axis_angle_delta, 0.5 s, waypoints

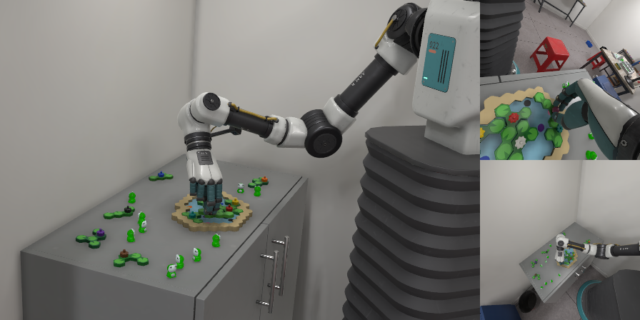R 460 -256 47, 0 0 -100, 1 100 0, 8, tips 15 33 125, 24 58 125, 6 55 125, -10 43 56, -22 42 50. Base. Camera 895 1029 607, -35 -89 -31, -94 34 7

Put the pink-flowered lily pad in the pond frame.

position: 0.2 0.1 -1.2; gripper: 0.0; thumb: 0.1 1.1 -0.4; index: -0.1 -0.7 -0.2; middle: -0.1 -0.5 -0.3; ring: 0.0 0.0 0.0; little: 0.1 -0.1 0.1
base: 0.0 0.0 0.0
